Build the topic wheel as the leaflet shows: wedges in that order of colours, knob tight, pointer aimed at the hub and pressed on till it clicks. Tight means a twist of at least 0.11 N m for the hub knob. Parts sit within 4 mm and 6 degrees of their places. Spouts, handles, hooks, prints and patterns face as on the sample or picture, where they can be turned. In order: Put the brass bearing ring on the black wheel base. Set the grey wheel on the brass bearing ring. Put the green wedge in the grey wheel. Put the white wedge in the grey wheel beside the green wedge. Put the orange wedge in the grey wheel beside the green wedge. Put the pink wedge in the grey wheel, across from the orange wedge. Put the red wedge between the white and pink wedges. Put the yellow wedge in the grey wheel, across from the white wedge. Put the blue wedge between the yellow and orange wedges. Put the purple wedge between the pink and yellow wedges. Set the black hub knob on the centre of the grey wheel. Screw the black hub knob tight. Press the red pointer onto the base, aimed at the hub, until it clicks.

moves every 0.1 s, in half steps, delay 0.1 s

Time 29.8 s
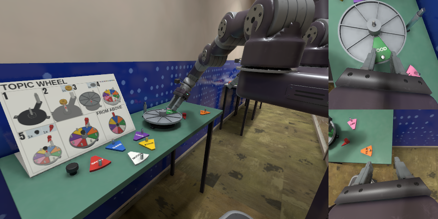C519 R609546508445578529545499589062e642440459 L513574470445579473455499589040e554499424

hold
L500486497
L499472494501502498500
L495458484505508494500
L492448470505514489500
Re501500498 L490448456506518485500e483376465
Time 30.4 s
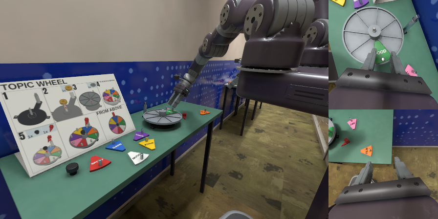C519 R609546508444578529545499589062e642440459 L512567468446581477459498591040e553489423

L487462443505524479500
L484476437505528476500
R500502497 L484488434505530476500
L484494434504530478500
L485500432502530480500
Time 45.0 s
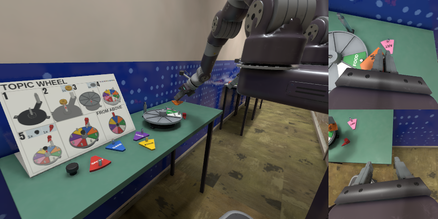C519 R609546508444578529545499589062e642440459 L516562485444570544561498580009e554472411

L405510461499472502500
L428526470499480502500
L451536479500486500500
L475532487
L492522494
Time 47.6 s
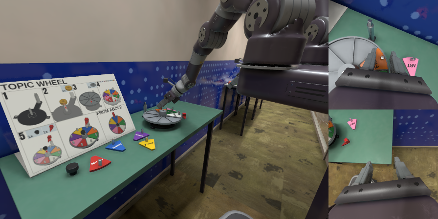C519 R609546508445578529545499589062e642440459 L497570477437571532544499590039e546478412

L507468527500528500500
L510492534498534499500
L512508538500536497500
L513512539501536498500
L513514537500538500500
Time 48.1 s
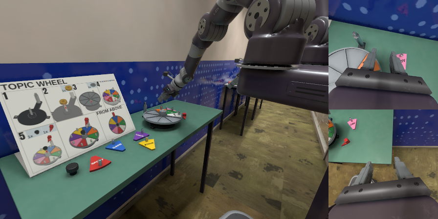C519 R609546508445578529545499589062e642440459 L499565486449571548568499574039e544477411

L513514537500538500500
L514514535498538499500
L516514536500538497500
L515514538501538498500
L513514537500538500500
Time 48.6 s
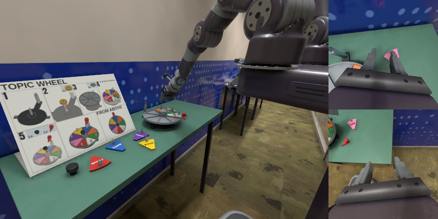C519 R609546508445578529545499589062e642440459 L503568497469572562589499546039e540483411

L516514536500536500500
L514516535500536500500
L512520528500532500500
L509524521501524498500
L506524512501514498500
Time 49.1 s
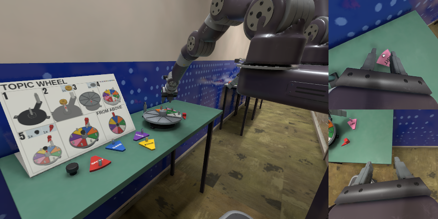C519 R609546508445578529545499589062e642440459 L507573506489573568599500516039e535492415

L502520504
L500512500
hold
L501502498
hold
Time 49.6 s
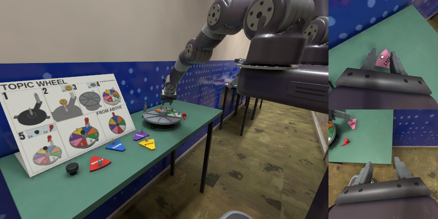C519 R609546508445578529545499589062e642440459 L507576507492573568599500512039e535496415

hold
hold
L499516502500502500500
L499532504
L499536504
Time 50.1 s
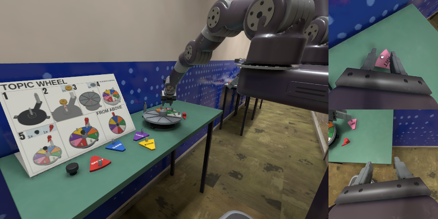C519 R609546508445578529545499589062e642440459 L507580508493573568599500511039e534500416

L501530506502500501460
L500520503
L500508500
hold
hold
hold
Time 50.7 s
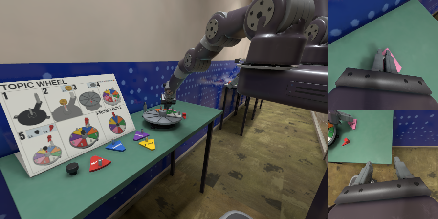C519 R609546508445578529545499589062e642440459 L507584509492572568599500511010e535505416

hold
L501488496500498500500
L500474493500496500500
L497452483500486500500
L495438469498476499500
L494440456498468499500
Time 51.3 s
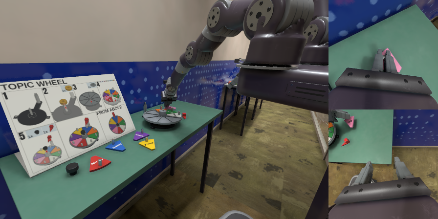C519 R609546508445578529545499589062e642440459 L506575505486572568598500521010e536493414

L494454451500464500500
L493464448500462500500
L493472448498464499500
L493476448497464500500
L493478448499462502500
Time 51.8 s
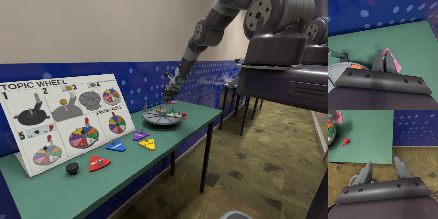C519 R609546508445578529545499589062e642440459 L505566493467573560587499549010e541480410

L495482449500462500500
L493484448500462500500
L493484448499462502500
L494486446499462502500
L494488446500460500500
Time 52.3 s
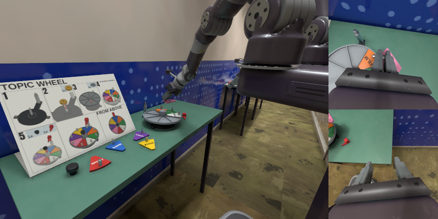C519 R609546508445578529545499589062e642440459 L503560478446572543562499578010e547469407

L496488448500462500500
L496488445500462500500
L496490445500460500500
L496490448498462499500
L497492446498462499500
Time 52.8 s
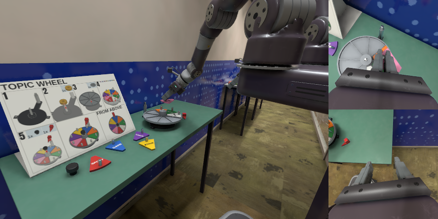C519 R609546508445578529545499589062e642440459 L502557464435573522531499595010e550464407

L497494446499462502500
L497494446499462502500
L500496446500462500500
L500498446500460500500
L500500446500460500500
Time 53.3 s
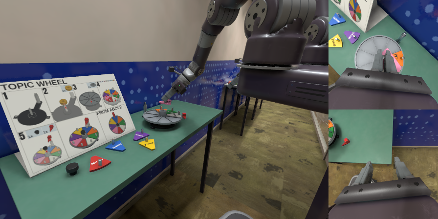C519 R609546508445578529545499589062e642440459 L501556451432573501500499600010e551462407

L500502446500462500500
L500506446500462500500
L500512446500462500500
L500522446499462502500
L502532450498466499500
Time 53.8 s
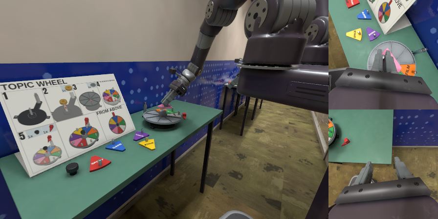C519 R609546508445578529545499589062e642440459 L501558435437573474461499592010e549464408

L501546461498474499500
L500552473500482500500
L501544486502490501500
L501528496
L501514498
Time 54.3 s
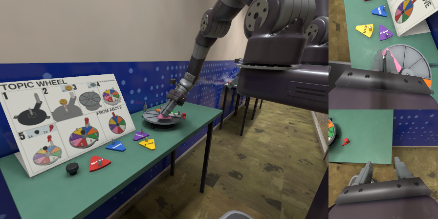C519 R609546508445578529545499589062e642440459 L501570429442573465447499585010e547473410

hold
L501502498
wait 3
L501504498498500499500
L502506497
L502508497
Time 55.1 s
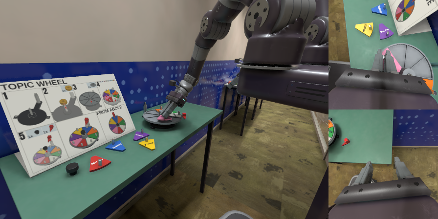C519 R609546508445578529545499589062e642440459 L502571429442573464448500585010e547474410

L501512498
L501516498
L501516498
L500510500
L501504498500500500530
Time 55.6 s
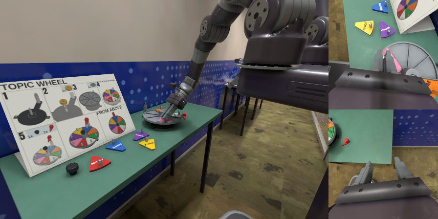C519 R609546508445578529545499589062e642440459 L502574429442573464448500585010e547477411

hold
hold
hold
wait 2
L498490499
L496478495502500497500
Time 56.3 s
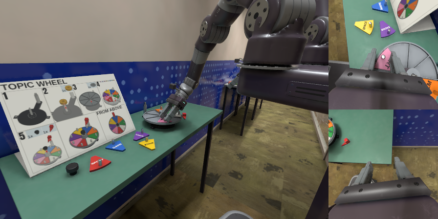C519 R609546508445578529545499589062e642440459 L502574429442573464448500585040e547477411

L489474485507506490500
L480478470510512483500
L474488461512514477500
L472498457513516472500
L471504454513518472500
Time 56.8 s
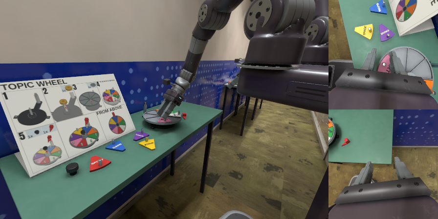C519 R609546508444578529545499589062e642440459 L497568423451583476456500590040e540462401

L470506453513518472500
L468506449511518471500
L466508445510520473500
L462508443509522474500
L459508438505524476500
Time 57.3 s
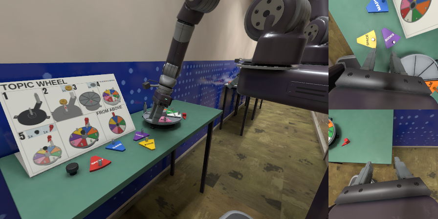C519 R609546508444578529545499589062e642440459 L488570409471596493473499596040e524453389

L453510429502528480500
L446510421502532484500
L443508419500532493500
L438506418500532503500
L437504420500532510500
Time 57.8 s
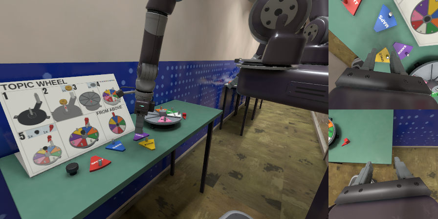C519 R609546508445578529545499589062e642440459 L473572389484599501501499600040e502451376

L436504421500530517500
L437504430502528524500
L443502436504526525500
L447504440506524526500
L451506445507522527500
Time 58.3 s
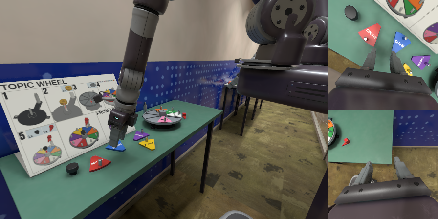C519 R609546508445578529545499589062e642440459 L458573370470595509525499597040e504456360

L458510455507520525500e518538454
L469512465504516518500
L480516480503508512500
L492516494
L500512500
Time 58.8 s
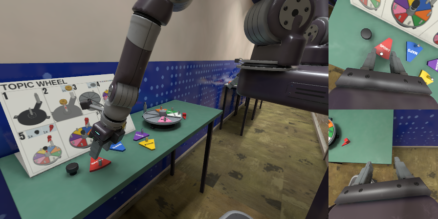C519 R609545508445578529545499589062e642440459 L449577359455587520539500592040e508466348

hold
L500502500
L500502500500502500500
hold
hold
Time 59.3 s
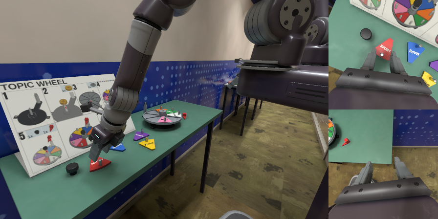C519 R609545508445578529545499589062e642440459 L448577359455587520540500592040e507467348

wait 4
L503500500
hold
hold
hold
L498518499
L496534499499498502500
